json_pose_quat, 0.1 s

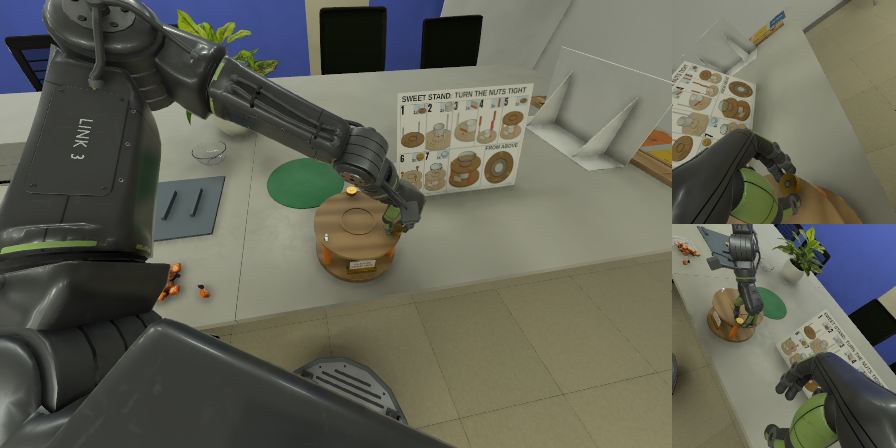R 423 -320 345, -2 -1 -100, 51 86 -2, 36, tips 15 21 125, 23 72 125, 6 73 125, -10 40 66, -22 39 60. L 428 6 128, -1 1 -100, -72 70 1, 19, tips 16 -29 124, 24 -63 126, 6 -63 125, -10 -40 60, -21 -40 55. Base. Head 20 50. Camera 94 25 511, 60 22 -77, 34 -94 0
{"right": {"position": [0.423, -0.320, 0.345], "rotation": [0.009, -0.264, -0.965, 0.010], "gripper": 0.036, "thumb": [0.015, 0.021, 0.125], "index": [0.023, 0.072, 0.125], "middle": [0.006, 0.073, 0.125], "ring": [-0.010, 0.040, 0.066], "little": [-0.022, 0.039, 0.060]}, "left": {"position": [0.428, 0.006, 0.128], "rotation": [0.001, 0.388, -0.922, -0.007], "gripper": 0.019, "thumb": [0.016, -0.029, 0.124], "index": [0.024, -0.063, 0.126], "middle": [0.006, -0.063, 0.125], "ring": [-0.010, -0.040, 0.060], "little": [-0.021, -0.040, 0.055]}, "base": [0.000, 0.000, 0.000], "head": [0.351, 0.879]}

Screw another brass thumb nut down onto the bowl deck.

{"right": {"rotation": [0.009, -0.264, -0.965, 0.011], "ring": [-0.010, 0.040, 0.065], "little": [-0.021, 0.039, 0.060]}, "left": {"position": [0.429, 0.006, 0.129], "rotation": [0.001, 0.263, -0.965, -0.004], "gripper": 0.004, "thumb": [0.016, -0.042, 0.121], "index": [0.022, -0.051, 0.122], "middle": [0.006, -0.057, 0.123], "ring": [-0.010, -0.041, 0.059], "little": [-0.021, -0.040, 0.054]}}
